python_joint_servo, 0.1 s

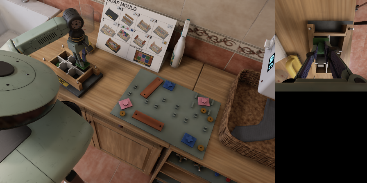R joints -97 108 65 115 63 104 67, 540 224 119, -1 0 -100, -100 3 1, 20. Torso joints 601. Base. Camera 71 -371 911, 50 27 -82, 56 -82 7
arm.servo_j([-1.699, 1.877, 1.135, 2.002, 1.094, 1.818, 1.165])
arm.gripper.move(0.020)
torso.move(0.601)
base.move(0.000, 0.000, 0.000)

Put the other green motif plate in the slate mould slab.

arm.servo_j([-1.703, 1.869, 1.142, 2.016, 1.102, 1.810, 1.161])
arm.gripper.move(0.000)
base.move(0.000, 0.000, -0.001)
